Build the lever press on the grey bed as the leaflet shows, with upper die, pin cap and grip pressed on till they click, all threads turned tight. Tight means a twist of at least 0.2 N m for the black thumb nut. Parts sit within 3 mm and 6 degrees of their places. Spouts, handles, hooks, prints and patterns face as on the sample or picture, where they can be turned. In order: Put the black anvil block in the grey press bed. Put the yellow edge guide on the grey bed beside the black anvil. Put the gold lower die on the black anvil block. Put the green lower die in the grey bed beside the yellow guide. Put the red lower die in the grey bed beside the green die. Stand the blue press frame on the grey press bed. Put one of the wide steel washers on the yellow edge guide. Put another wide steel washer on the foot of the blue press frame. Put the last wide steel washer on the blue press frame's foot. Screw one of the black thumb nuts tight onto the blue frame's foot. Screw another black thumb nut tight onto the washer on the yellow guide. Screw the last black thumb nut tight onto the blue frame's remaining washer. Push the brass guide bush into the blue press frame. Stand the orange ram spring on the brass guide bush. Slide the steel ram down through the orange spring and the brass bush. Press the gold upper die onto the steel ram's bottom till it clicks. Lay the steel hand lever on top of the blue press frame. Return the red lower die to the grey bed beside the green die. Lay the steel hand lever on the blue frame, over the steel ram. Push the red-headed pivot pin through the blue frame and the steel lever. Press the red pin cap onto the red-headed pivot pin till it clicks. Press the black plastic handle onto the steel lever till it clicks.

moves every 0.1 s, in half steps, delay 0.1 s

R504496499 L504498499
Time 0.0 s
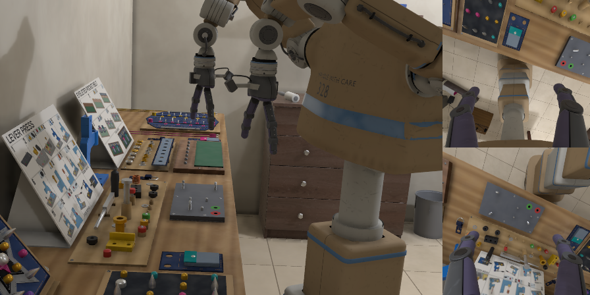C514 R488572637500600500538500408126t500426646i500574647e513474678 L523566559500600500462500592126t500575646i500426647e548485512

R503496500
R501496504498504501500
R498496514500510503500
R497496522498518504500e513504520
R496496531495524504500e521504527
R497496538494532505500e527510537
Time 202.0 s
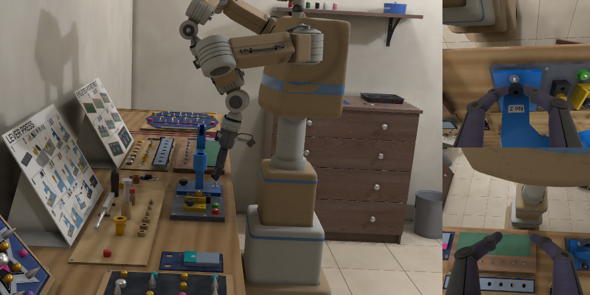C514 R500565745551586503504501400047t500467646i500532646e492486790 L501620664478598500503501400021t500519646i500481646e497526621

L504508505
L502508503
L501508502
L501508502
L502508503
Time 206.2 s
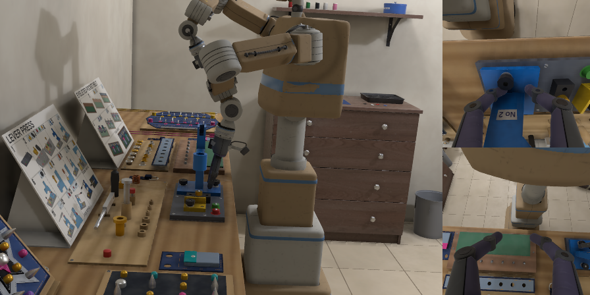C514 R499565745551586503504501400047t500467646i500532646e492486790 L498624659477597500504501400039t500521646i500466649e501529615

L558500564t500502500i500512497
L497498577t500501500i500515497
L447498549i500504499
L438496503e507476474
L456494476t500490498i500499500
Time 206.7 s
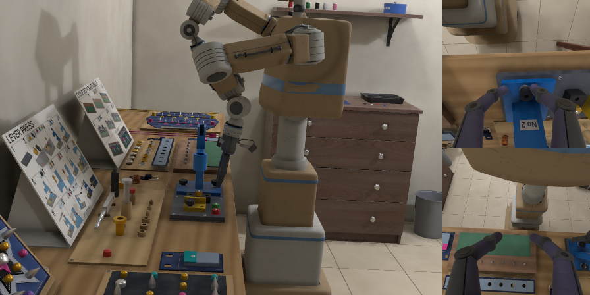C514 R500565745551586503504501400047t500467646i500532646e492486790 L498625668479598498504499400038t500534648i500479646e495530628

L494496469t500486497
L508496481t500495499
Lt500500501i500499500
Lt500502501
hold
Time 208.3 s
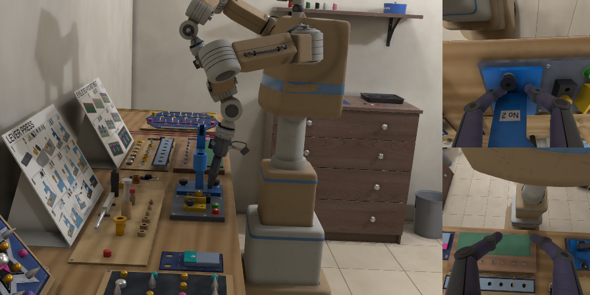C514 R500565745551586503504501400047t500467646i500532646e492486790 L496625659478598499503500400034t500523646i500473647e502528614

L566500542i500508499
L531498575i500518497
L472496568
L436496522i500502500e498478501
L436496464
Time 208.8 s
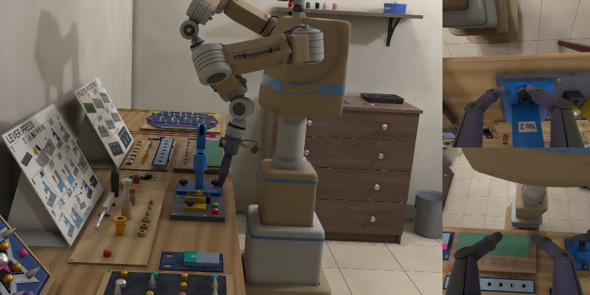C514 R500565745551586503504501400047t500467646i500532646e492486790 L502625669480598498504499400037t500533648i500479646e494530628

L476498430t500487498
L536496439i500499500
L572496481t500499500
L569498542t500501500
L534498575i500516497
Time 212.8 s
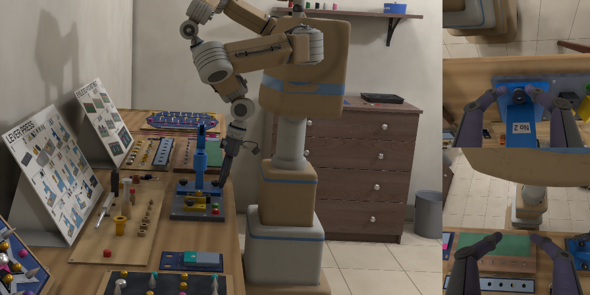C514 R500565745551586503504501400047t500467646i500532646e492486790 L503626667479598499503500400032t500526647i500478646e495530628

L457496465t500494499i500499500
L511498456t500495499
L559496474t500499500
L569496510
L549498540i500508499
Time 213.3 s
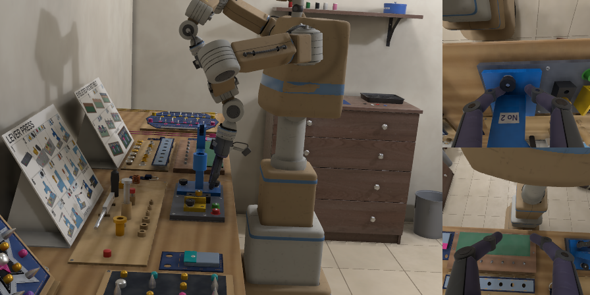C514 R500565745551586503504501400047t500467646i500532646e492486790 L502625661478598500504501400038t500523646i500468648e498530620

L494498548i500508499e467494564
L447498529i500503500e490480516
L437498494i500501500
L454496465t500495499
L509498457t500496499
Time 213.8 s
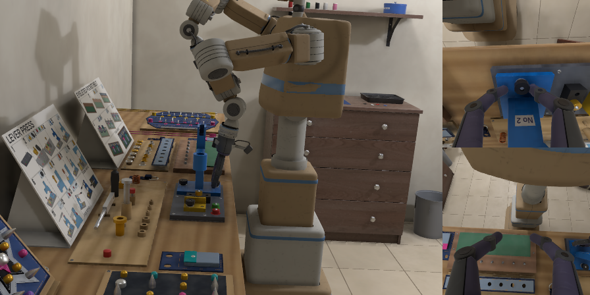C514 R500565745551586503504501400047t500467646i500532646e492486790 L496626666479598499504500400030t500525647i500478647e497528621

L560496476
L567496511
L552500540t500501500
L497498548i500509498
L447498529i500502499
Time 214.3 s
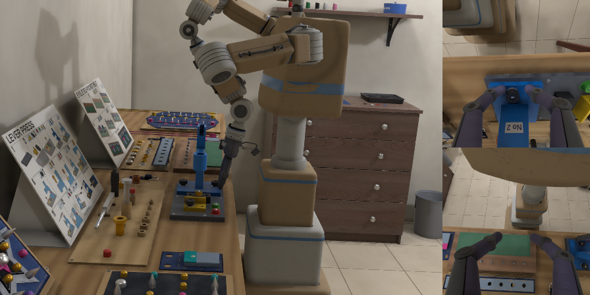C514 R500565745551586503504501400047t500467646i500532646e492486790 L505626666478598500503500400030t500523646i500476647e495531628

L437498494
L453496463t500494499i500499500e529478436
L509496457e529492446
L559496474e520516474
L569496510e496534518
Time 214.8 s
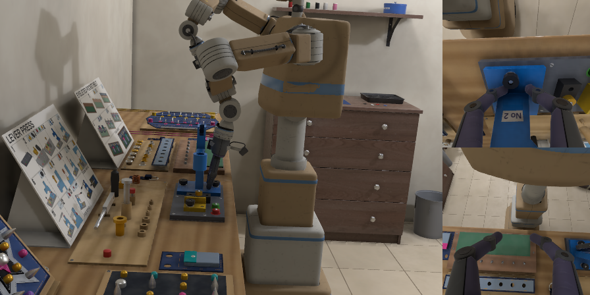C514 R499565745551586503504501400047t500467646i500532646e492486790 L497625661478598500504500400032t500523646i500474647e499529618

L549500540i500508498
L496500549i500508498
L447498529i500503500
L437496494i500501500
L453496466
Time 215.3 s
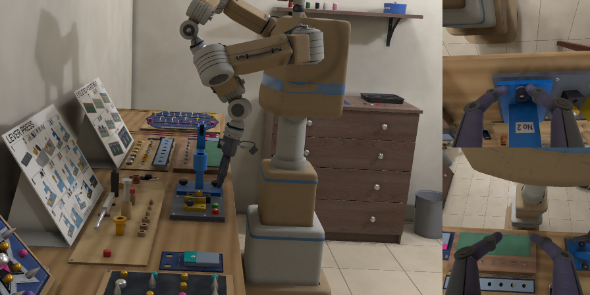C514 R500565745551586503504501400047t500467646i500532646e492486790 L499626667479598499504499400034t500529647i500478646e497531624

L509498457
L559496474
L569496510
L549498540e461508577
L497498548497486500500i500508498e453490583
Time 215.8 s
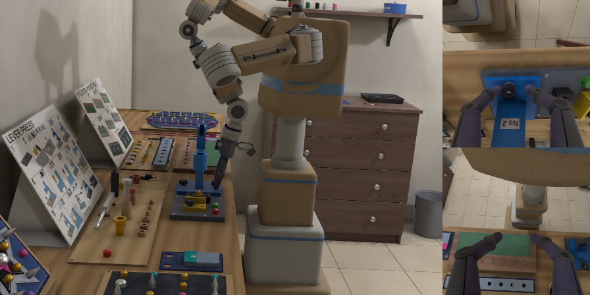C514 R500565745551586503504501400047t500467646i500532646e492486790 L504626663478598500503500400032t500523646i500474647e497532623

L447498529499458498500i500502500e472474552
L442498507500436500500e487480526
L470496498501426502500t500497499
L506498495501424502500t500492498i500505499e488496533
L521498491501420502500t500489497i500511497e489494531
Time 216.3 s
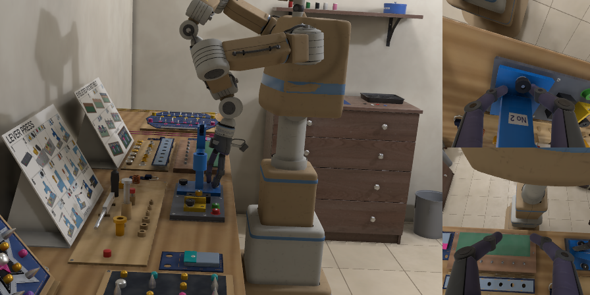C514 R500565745551586503504501400047t500467646i500532646e492486790 L497626666482598490546499411034t500528647i500477647e492529634

L523496494500438500500t500488497i500512496e491490527
L517496499500466500500t500498500i500496501e496494514
Li500493502
Lt500503501i500494501
hold
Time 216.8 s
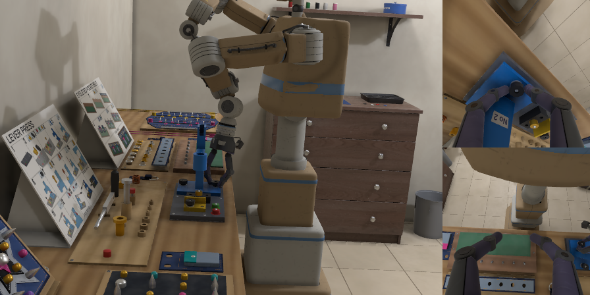C514 R500565745551586503504501400047t500467646i500532646e492486790 L500626665486598484574500433026t500522646i500479646e491528638

Lt500501500i500499500
Li500501500
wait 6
Lt500495500i500505500
hold
Lt500495500i500505500
Lt500499500i500502500
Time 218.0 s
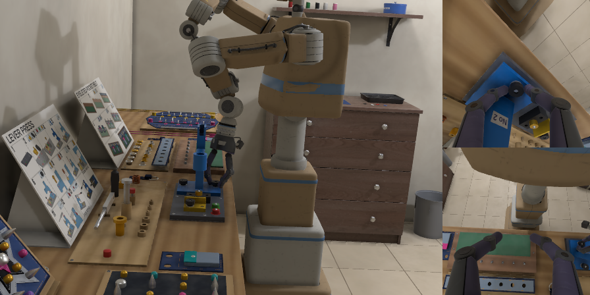C514 R500565745551586503504501400047t500467646i500532646e492486790 L500626665486598484574500433024t500521646i500480647e491528638

Lt500485494i500523490
Lt500471485i500542475
Lt500462476i500551460
Li500550462
L504496502500508500500i500550462
L504496502500522500500
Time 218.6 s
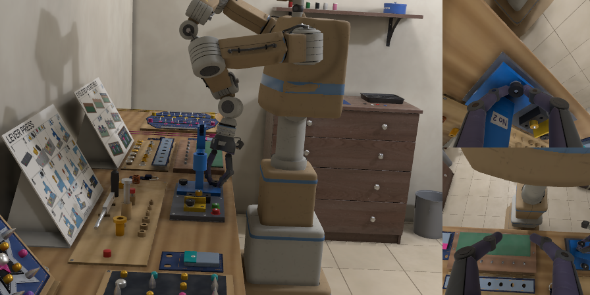C514 R500565745551586503504501400047t500467646i500532646e492486790 L500626665485598484572500431019t500517645i500482646e491528638

L504496502500534500500
L504496502500538500500
L503496500500540500500
L503496500500540500500
L504496502500540500500
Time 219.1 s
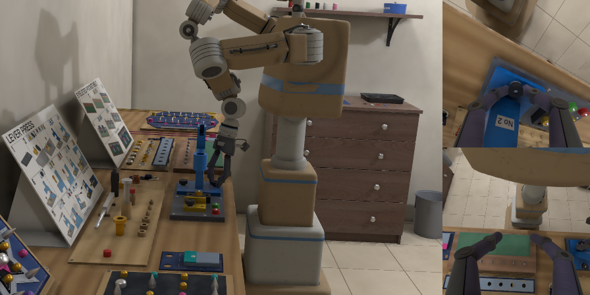C514 R500565745551586503504501400047t500467646i500532646e492486790 L500626664481598490547500412018t500517644i500482646e492528633

L504496502500540500500
L503496500500540500500e509490475
L503496500500542500500
L501494502497536500500
L502496503499526498500e513506477
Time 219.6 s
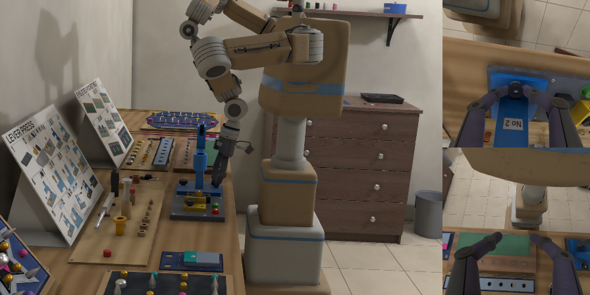C514 R500565745551586503504501400047t500467646i500532646e492486790 L500626664479598497518501402018t500517644i500482646e494527628

L502496503500518500500
L504496502500516500500
L502496503498516501500e509510483
L502496503500516500500
L501496502500516500500
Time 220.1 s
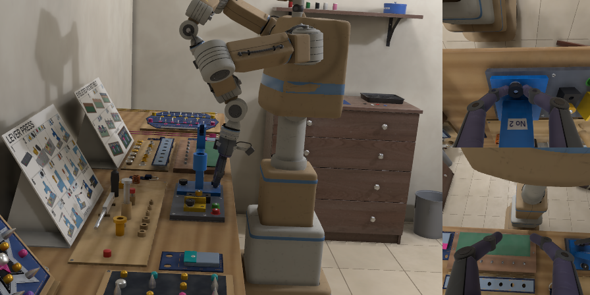C514 R500565745551586503504501400047t500467646i500532646e492486790 L500626664479598500503500400018t500517644i500482646e497530622

L502496503500516500500
L502494503498516501500
L502496503498516501500
L502496503500516500500
L501494502500516500500
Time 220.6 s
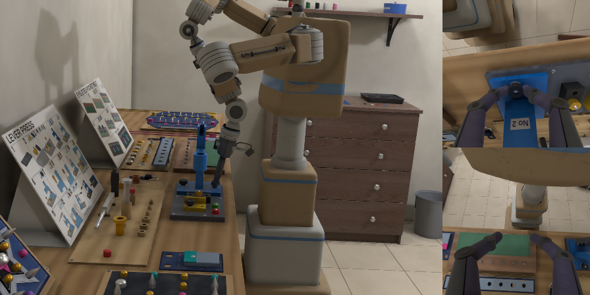C514 R500565745551586503504501400047t500467646i500532646e492486790 L500626664479598502491500400018t500517644i500482646e499530619

L501496502500516500500
L502496503498516501500
L504496502500516500500
L504496502499516498500
L504496502499516498500
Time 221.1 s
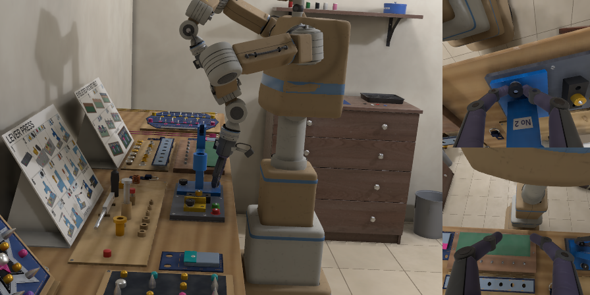C514 R500565745551586503504501400047t500467646i500532646e492486790 L500626664479598505480501402018t500517644i500482646e501530616

L502496503498516501500
L502496503500496500500
hold
Lt500465479i500551461
hold
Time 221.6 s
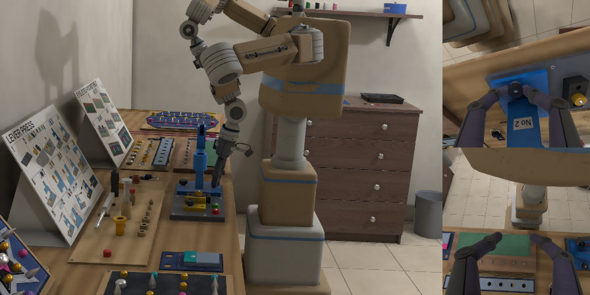C514 R500565745551586503504501400047t500467646i500532646e492486790 L500626664480598505481501402018t500517644i500482646e501530616

hold
Lt500477489i500536480
Lt500496499i500507498
Lt500502500i500499500
Lt500503500i500497500
Lt500503500i500497500
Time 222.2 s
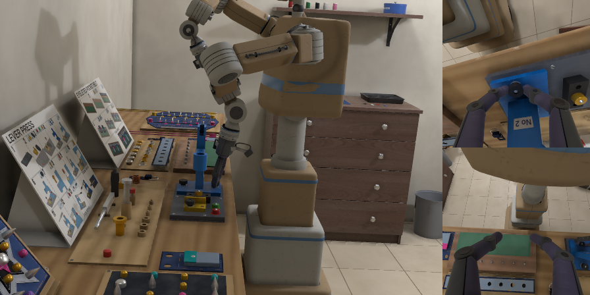C514 R500565745551586503504501400047t500467646i500532646e492486790 L500626664480598505480501402023t500520645i500480646e501530616

hold
hold
hold
L503490500
L503476500t500499500
L502456499t500501500i500498500
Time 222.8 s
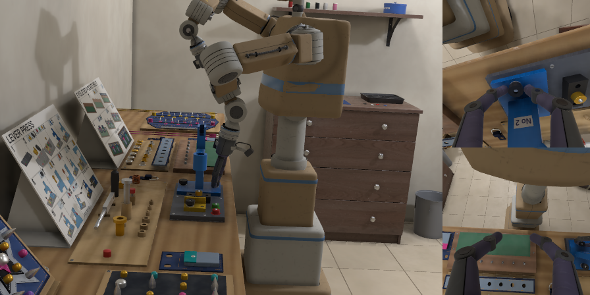C514 R500565745551586503504501400047t500467646i500532646e492486790 L500624664480598505480501402027t500522645i500478646e501528616

L501436492499500498500
L503422472498498494500t500503501
L504416443497494487500
L502424419497492480500t500502501
L500436396495492474500e594444416
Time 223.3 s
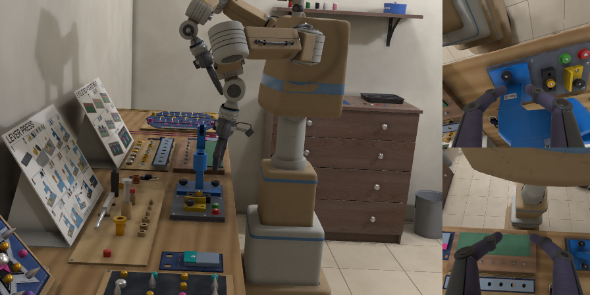C514 R500565745551586503504501400047t500467646i500532646e492486790 L501606653487599503483501402032t500524646i500476646e510512604

L496452386495492471500
L489464379494490469500
L482474377492490471500
L475482375490488475500
L469490377489486483500
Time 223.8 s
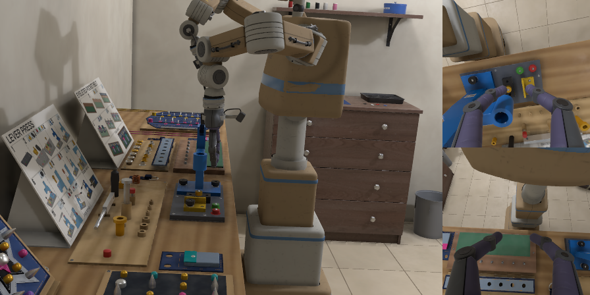C514 R500565745551586503504501400047t500467646i500532646e492486790 L498598623512599499491500400032t500524646i500476646e527508593

L461496376489484493500e502498499
L452500380488484504500e498496501
L444506387490482516500e498502501
L433512395490478523500
L422518401490476533500
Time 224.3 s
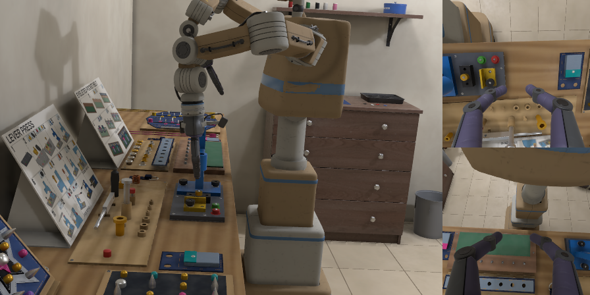C514 R500565745551586503504501400047t500467646i500532646e492486790 L484599593508600495508494400032t500524646i500476646e528509592

L409522414493476539500
L403528429494476541500
L397534444494476541500
L391540459494478538500
L398542474496482531500
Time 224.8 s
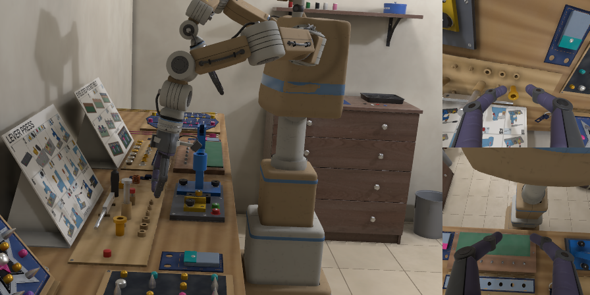C514 R500565745551586503504501400047t500467646i500532646e492486791 L459607576478597490530497405032t500524646i500476646e523516594

L412542488497486522500
L438536498498492514500
L464528503497496510500
L486520501
L498510501
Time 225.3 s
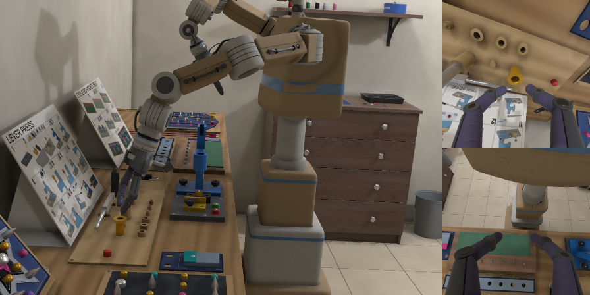C514 R500565745551586503504501400047t500467646i500532646e492486791 L444616575469594487537500407032t500524646i500476646e514523601

L500502503
hold
L502496503500498500500
hold
hold
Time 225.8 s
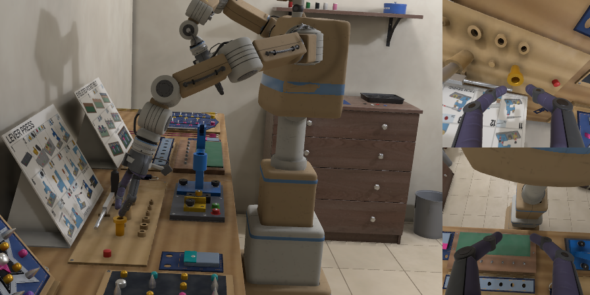C514 R500565745551586503504501400047t500467646i500532646e492486791 L443617575468594487538500407032t500524646i500476646e513525602

hold
hold
L505494503
L507494505
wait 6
L504512502t500506500i500494500
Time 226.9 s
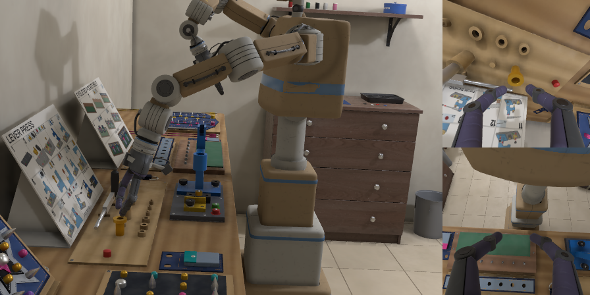C514 R500565745551586503504501400047t500467646i500532646e492486791 L443617575468594487538500407032t500524646i500476646e513525601

L501530502500498500500
L502534503
L502524503i500498500
L505510503
hold
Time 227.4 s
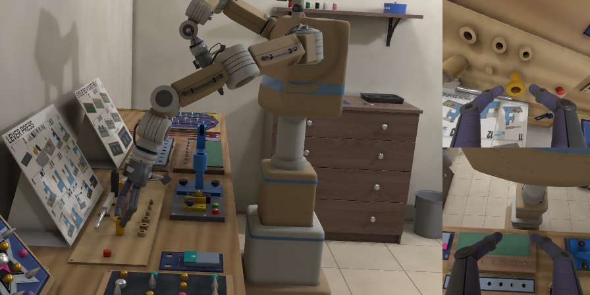C514 R500565745551586503504501400047t500467646i500532646e492486791 L443624575468594487538500408043t500530646i500470647e511530604

hold
hold
Lt500494500i500506500
Lt500497499i500504499
Lt500487496i500519494
Lt500495500i500505500
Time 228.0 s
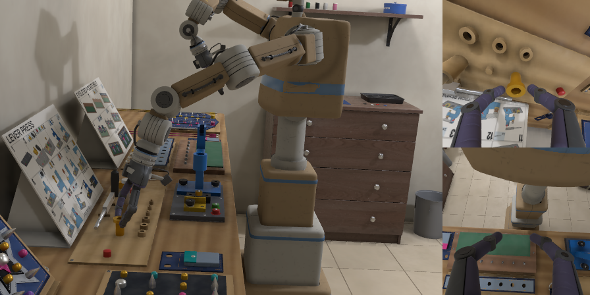C514 R500565745551586503504501400047t500467646i500532646e492486791 L443624575468594487538500408035t500526646i500474646e511530604

Lt500500501i500499501
Lt500491497i500514496
L504496502t500479491i500532485
Lt500471486i500542476
L504492502
